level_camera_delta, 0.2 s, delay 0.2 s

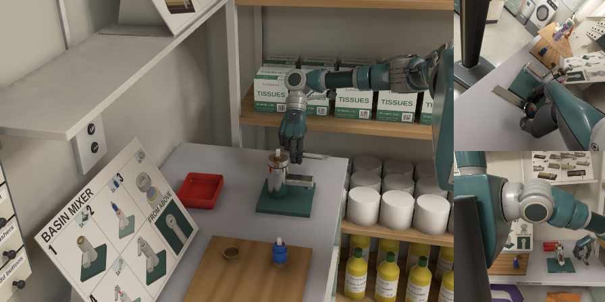R 176 805 1403, 0 100 0, -24 0 -97, 32, tips 15 24 124, 24 70 126, 6 71 125, -10 43 56, -22 42 51. Base. Camera 1753, -2 48 87, 100 5 0

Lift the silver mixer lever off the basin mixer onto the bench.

R501543500500500500485t503526492i498486496m500487496r500500500l500500500 B500500500
